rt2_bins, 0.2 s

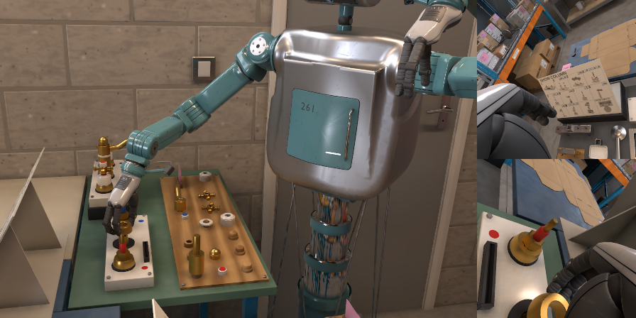R 526 -340 77, -1 -6 -100, 99 17 -2, 42, tips 14 15 124, 22 71 125, 4 74 125. L 401 318 530, 0 0 -100, -100 0 0, 96, tips 15 12 123, 21 -106 124, 4 -106 125. Base. Camera 1289 598 696, -75 -56 -34, -61 79 3

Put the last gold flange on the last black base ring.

0 128 128 120 127 128 128 181 128 128 128 128 128 128 128 128 128 128 128 128 128 128 128 0 128 128 128 128 128 128 128 128 128 128 128 128
